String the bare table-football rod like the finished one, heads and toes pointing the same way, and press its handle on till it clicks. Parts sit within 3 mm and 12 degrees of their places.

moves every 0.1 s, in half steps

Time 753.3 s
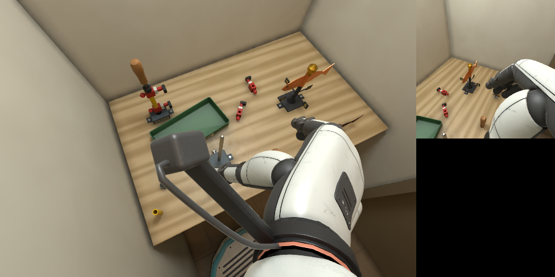C567 R521583279479588543587497548136t521485675i530648677m506649678r482650673l460647646e586547166

hold
B501497500
B503488500
B506476500
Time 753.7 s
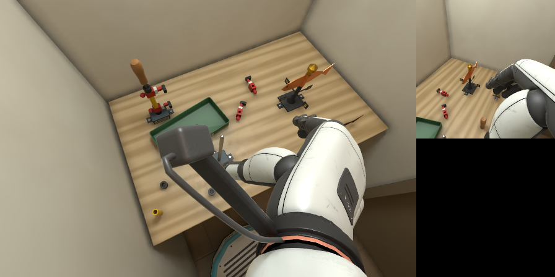C567 R523583281480588544588496548136t521484675i530648677m506649678r482650673l460647646e587547167

B510464500
R505500504 B513455500
B514447499
B515442499
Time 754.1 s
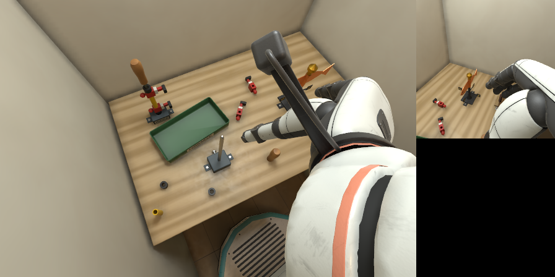C567 R537583298480588544588497548136t521484675i530648677m506649678r482650673l460647646e600547182

B516439500
B517437500
B517439499
B516443499
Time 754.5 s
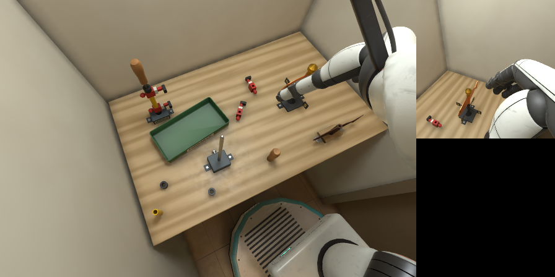C567 R555583319479588543588497548136t521484675i530648677m506649678r482650673l460647646e617547203

B514450500
B511458500
B508468500
B505480500
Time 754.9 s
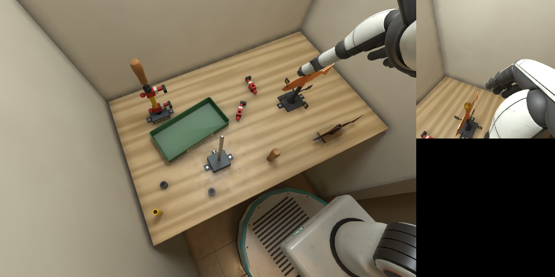C567 R566583333479588543588497548136t521484675i530648677m506649678r482650673l460647646e630547218

B502491500
hold
hold
hold
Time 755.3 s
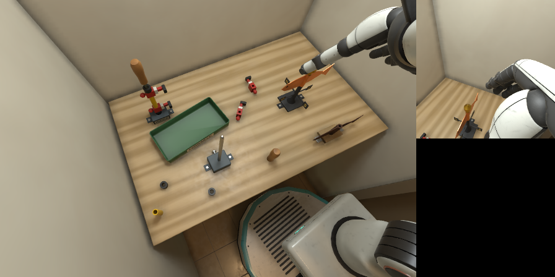C567 R567583333479588543588497548136t521484675i530648677m506649678r482650673l460647646e631547220

hold
hold
Ri499500500m500493500r500499500
Ri496500500m500459494r500474501l501492504
Ri493500500m501424465r501432485l504456509
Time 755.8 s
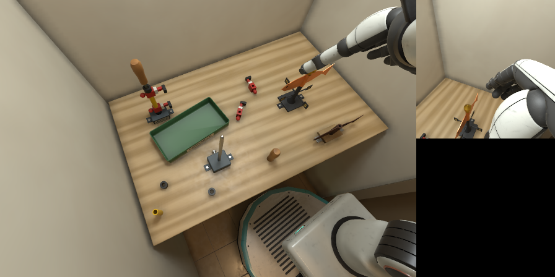C567 R567583333479588543588497548130t521485675i527648677m505623676r482635674l461642648e631547220

Ri493500499m503427439r503412443l509416484
Rm504456437r503438428l509418444
Rm503486461r502475444l507455432
Rr501497477l502491458
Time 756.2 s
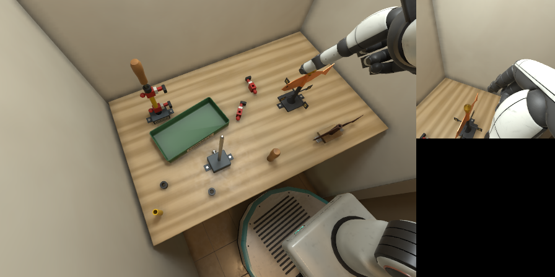C567 R567583333479588543588497548097t521484675i522643678m509562608r485557602l470553593e631547220

Rm500499496r501499496l499504487
R498502499t500502501i499500500r501501493l500501495
R484518491500498500500t500507501i500494500r500501494l500501496
R467538480498496499500t500511501i500490500
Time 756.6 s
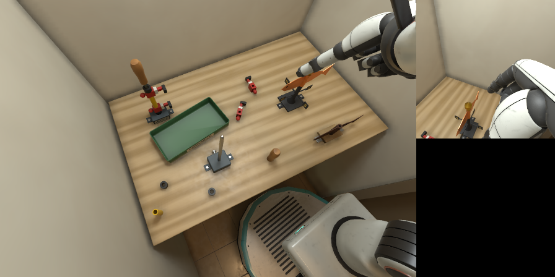C567 R564586332479588543587497549092t522487676i521639679m509562606r486557594l470555585e632546220

R451556466498494499500t500514501i500489500
R443568456499492502500i500490500
R443572450499490502500i500489500
R445576446498488504500t500503498i500489500
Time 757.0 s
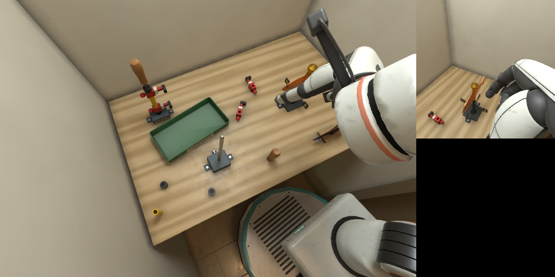C567 R552600322477588542584496554071t522500677i522625678m509562606r486557594l470556585e633546224

R445576444498488504500t500508499i500490499
R447574441498486504500t500511500i500489500
R449574441498486504500t500512500i500488500
R451574442498486504500t500512500i500488500
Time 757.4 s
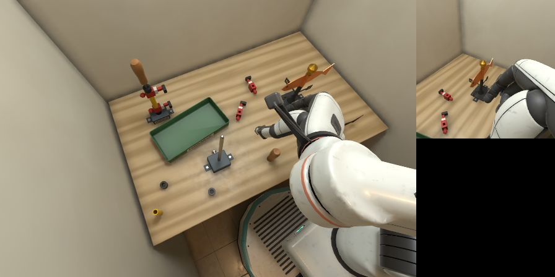C567 R541617309472587541579497561052t522513677i522610678m509562606r486557594l470556585e633546228

R451574440499486502500t500511500i500488500
R450574438498486504500t500511500i500495500
R450574440498486504500t500510500i500495500
R454574439497484503500t500510500i500496500
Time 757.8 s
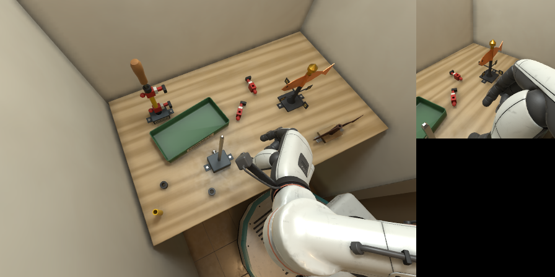C567 R530633296467586539573497568035t522526677i522602678m509561606r486557594l470556585e627544233

R454574439497484503500t500501500i500497500
R453574437497484503500t500513498i501484497m500500497r500500497l501500497
R453574437497484503500t499503500i499499500m500501500r500500499l501500500
R455574437497486503500t499504500r500500501
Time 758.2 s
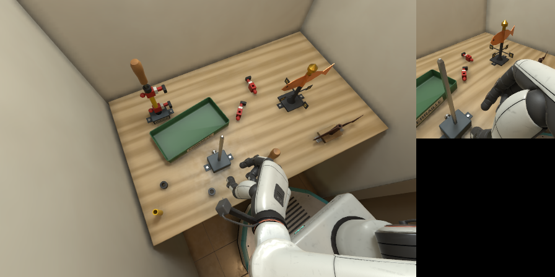C567 R520649282462585535566498575022t521534676i522594677m509562604r486557593l470556584e615543235

R457574438498486504500t500499501m500500502r500500502
R458570441498484504500
R465558450497486503500
R475544461496490500500
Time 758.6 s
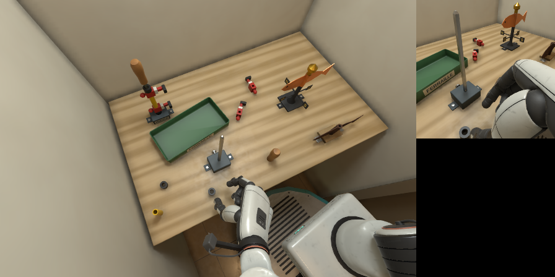C567 R511663270458585533559499580025t521534677i521599678m509562606r486557594l470556585e601544233

R487522479496494500500
R496506494497496501500
hold
hold
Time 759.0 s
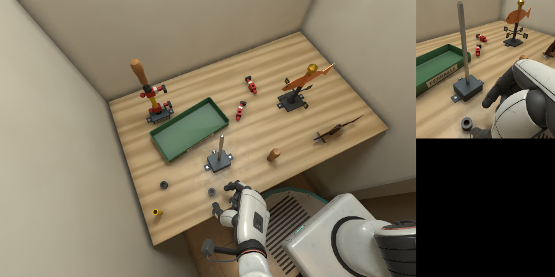C567 R510665269457585531558499582025t521534677i521599678m509562606r486557594l470556585e598545232

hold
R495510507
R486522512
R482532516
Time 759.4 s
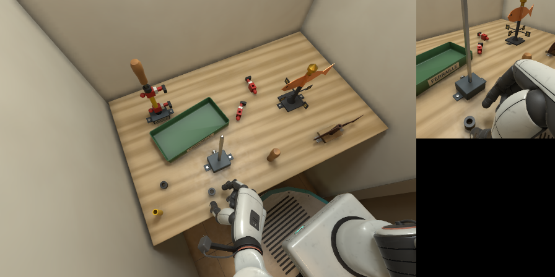C567 R508667270457585531557500582025t521534677i521599678m509562606r486557594l470556585e596545232

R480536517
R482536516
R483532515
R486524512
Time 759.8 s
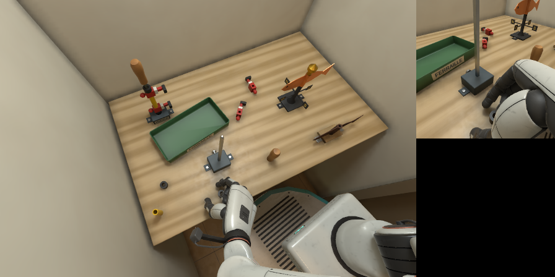C567 R503676273457585531558500582025t521534677i521599678m509562606r486557594l470556585e586548232

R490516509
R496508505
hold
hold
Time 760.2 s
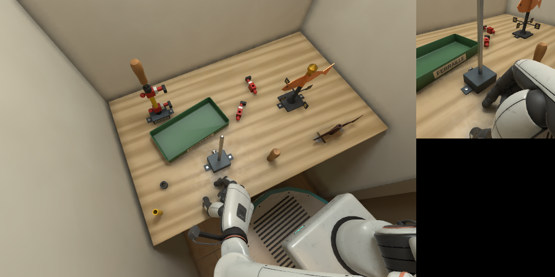C567 R502677274457585530557500582025t522534677i521599678m509562606r486557594l470556585e583549232

Rt499500500
R502488501
R502466501
R491456501500496500500
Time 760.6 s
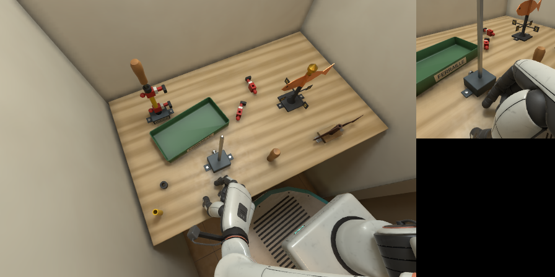C567 R502674274457585530557500582025t521534677i521599678m509562606r486557594l470556585e586548232

R472462504500486500500
R455476509500478500500
R440488514500472500500
R433496515500468500500
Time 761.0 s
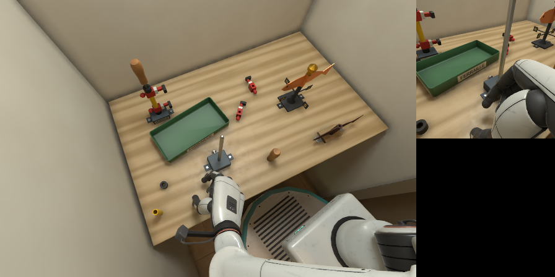C567 R491669276453585522542500591025t521534677i521599678m509562606r486557594l470556585e588547233

R428494517499466502500
R432490517501466503500
R434490518501466503500
R444492515501472503500
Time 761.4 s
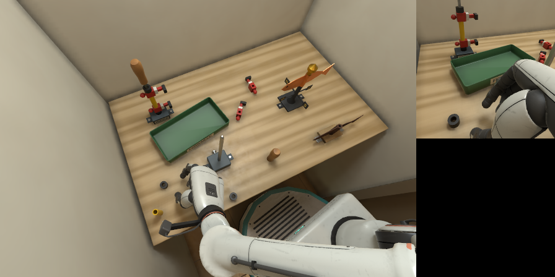C567 R475668279449585509518501598025t521534677i521599678m509562606r486557594l470556585e585548236

R456492512501478503500
R473494506501486503500
R488496502499494502500
hold
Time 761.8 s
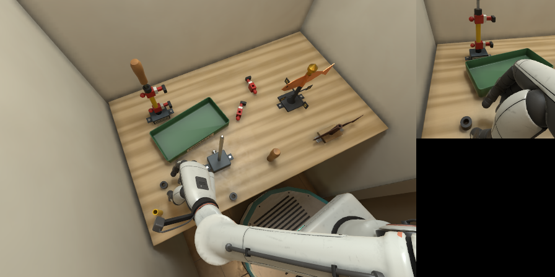C567 R470667279448585504509501600025t521534677i521599678m509562606r486557594l470556585e584549237

hold
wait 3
R504498500
hold
hold
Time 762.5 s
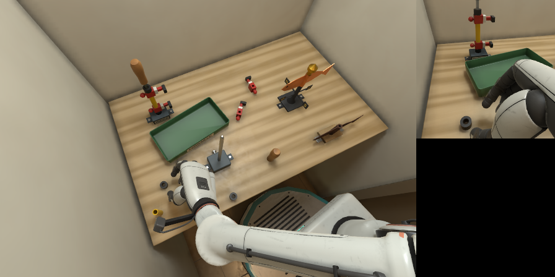C567 R470667279447585504510501600025t521534677i521599678m509562606r486557594l470556585e584549237

hold
R488512502
R475526502503498499500
R466536503
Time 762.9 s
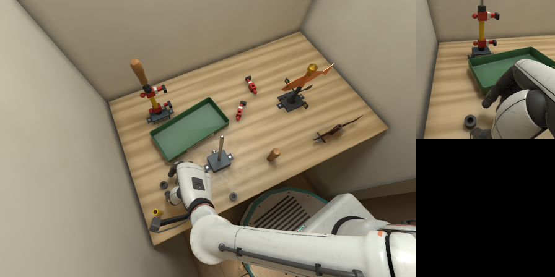C567 R467670279448585505509500600025t521534677i521599678m509562606r486557594l470556585e580550237

R466538503
R475532502
R482524501
R491510501
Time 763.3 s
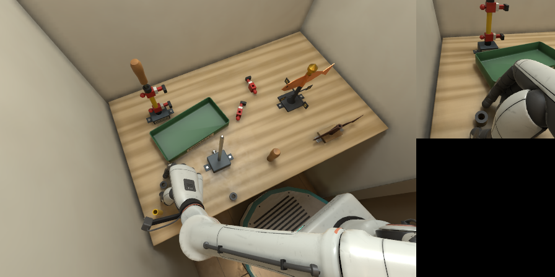C567 R460678280448585505509500600025t521534677i521599678m509562606r486557594l470556585e571554238

hold
R504500502
hold
Rt500503500i500497500
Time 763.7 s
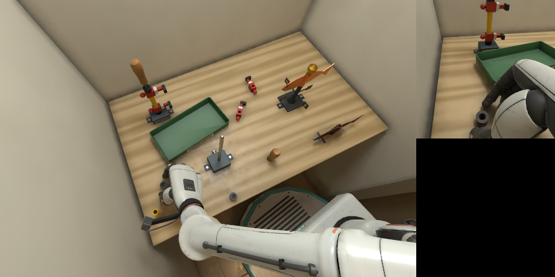C567 R460678280448585505509500600025t522534677i521599678m509562606r486557594l470556585e571555238

Rt499509500i500491500
Rt499505500i500494500
Rt500508498i501492498m500500498r500500498l500500499
Rt500518495i502484495m500500496r500500496l500500496
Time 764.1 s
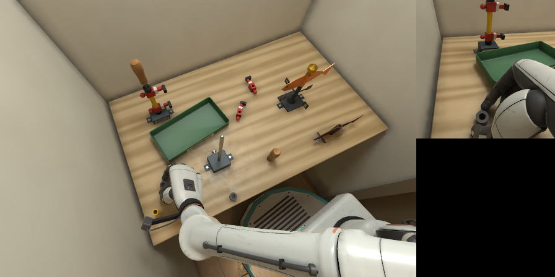C567 R460678280448585505509500600013t522542676i522590677m509561605r486557593l470556584e571555238

Rt502526492i504476492m500499495r500500496l501500496
Rt502520494i503481494m500500495r500500496l501501496
Rm500500495r500500496l501501496
R502492501m500500495r500500496
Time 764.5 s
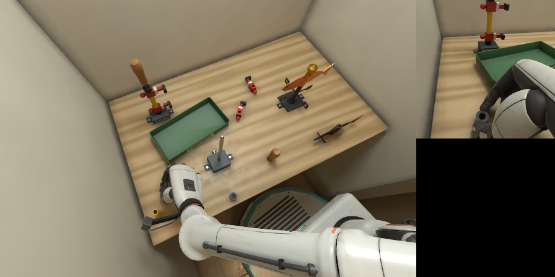C567 R460678280448585505509500600006t522546675i523586676m509562598r486557588l470557579e571555238

R504468502t501519494i502482494m500500496r500501496l500501497
R507440503498498499500t501520494i502481494m500500496r500501496l500501497
R517416507498492495500t502521493i503479493m500500496r500501496l500501497
R527400514499488493500t502522493m500500496r500501496l500501497
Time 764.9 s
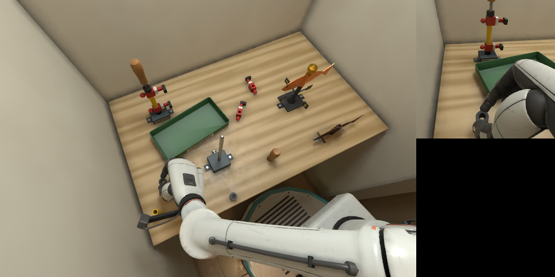C567 R463664281450586502505500600006t522546675i522586677m509561593r486558583l470558575e579551238

R534396517499484493500t502523493i504478492m500501496l500501497
R539398516498482495500r499502498
R539404516498482495500
R539412515498484495500m500502499r499502498l500501499
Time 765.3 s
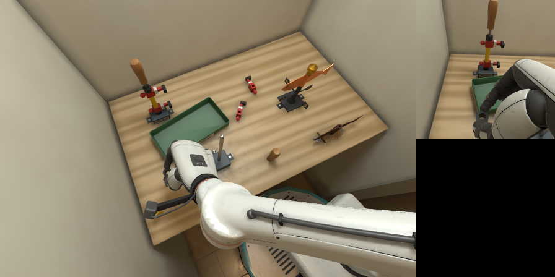C567 R471643284453588495493502600006t522547675i523586677m509563590r486559581l469559573e598545238

R538422514499486497500
R536432513498488499500
R533442514498490499500
R533444514498490499500
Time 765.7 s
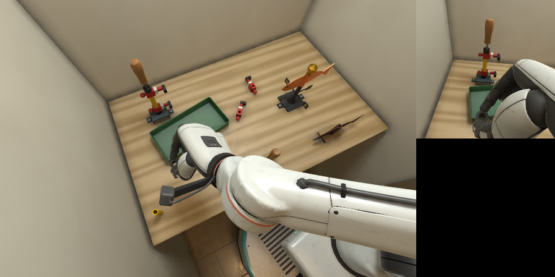C567 R478629287454588489484503599007t522547675i523586677m509564589r486560580l469560572e611544235

R538444514496488498500
R541446515496488498500
R549448518496488498500
R552452520496488498500
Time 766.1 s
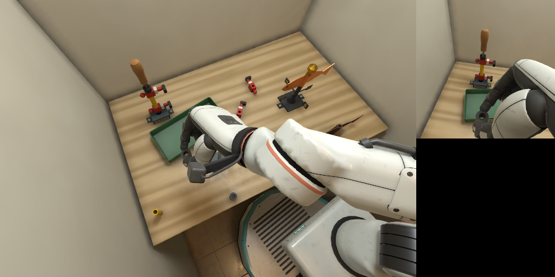C567 R487618290456588483475506597007t522547675i523586677m509564589r486560580l469560572e621544232

R556458522498486499500
R557464524498486499500
R559470525498488499500
R559476525498488499500
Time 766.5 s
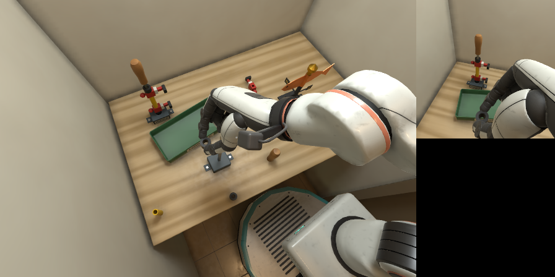C567 R499610294458588477466508594007t522547675i523586677m509564589r486560580l469560572e629545226

R554482525500486500500
R548486525499486502500
R539492525499484502500
R532498527499484502500
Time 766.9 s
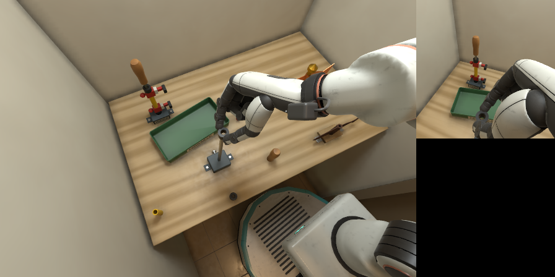C567 R508608299459587472455508589007t522547675i523586677m509564589r486560580l469560572e630546220

R522504529501482503500
R517508531501480503500
R513512530501480503500
R512514527502480505500
